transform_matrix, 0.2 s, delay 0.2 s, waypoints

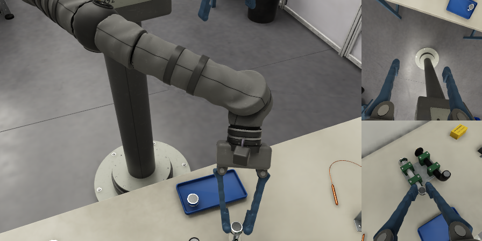R 795 -36 105, 54 -34 -77, -52 -85 1, 22. L 374 182 311, 0 0 -100, 0 -100 0, 124. Camera 1003 -262 698, -62 31 -72, 45 89 0
right matrix: 0.659 -0.519 0.545 0.795 -0.395 -0.855 -0.337 -0.036 0.641 0.007 -0.768 0.105; gripper: 0.022
left matrix: 1.000 0.001 -0.001 0.374 0.001 -1.000 0.001 0.182 -0.001 -0.001 -1.000 0.311; gripper: 0.124

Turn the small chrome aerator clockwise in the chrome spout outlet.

right matrix: 0.642 -0.546 0.539 0.794 -0.416 -0.838 -0.353 -0.037 0.644 0.002 -0.765 0.105; gripper: 0.033
left matrix: 1.000 0.001 0.000 0.374 0.001 -1.000 0.000 0.182 0.000 0.000 -1.000 0.311
